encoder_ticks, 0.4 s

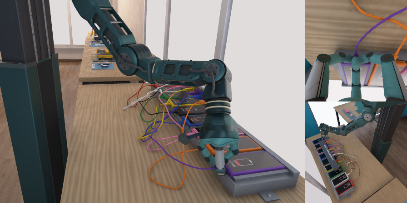R joints 30 41 57 -30 -76 -104, 559 -316 40, 22 5 -97, 18 98 10, 14, tips 0 -16 138, 13 7 137, 13 -8 120. Torso joints 694. Base. Camera 404 -835 412, -6 93 -36, 100 8 4
2395,2510,2694,1711,1178,870,14,0,-16,138,13,7,137,13,-8,120,694,0,0,2048

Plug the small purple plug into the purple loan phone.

2454,2431,2899,1799,1129,793,18,0,-25,137,23,13,136,-11,6,131,694,0,0,2048
